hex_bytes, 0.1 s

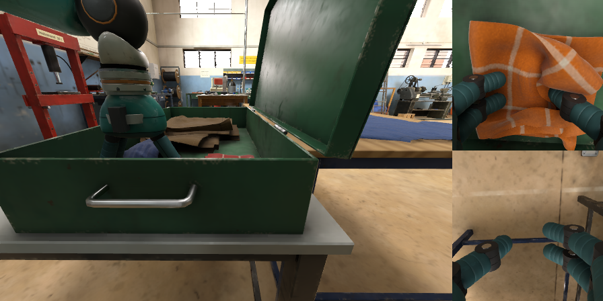R 480 133 56, 0 100 1, -100 0 -1, 29, tips 0 -23 145, 12 22 147, -12 23 146. L -136 150 241, -1 100 0, 100 1 0, 40, tips 0 29 145, 12 -28 146, -12 -28 146. Base. Head 0 20. Camera 172, 0 34 94, 100 0 0

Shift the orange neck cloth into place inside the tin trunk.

800800800800800800C5F8008008008008008008008008008008077FF7DB802802A428008148018007EE7FF800800800800800800800800
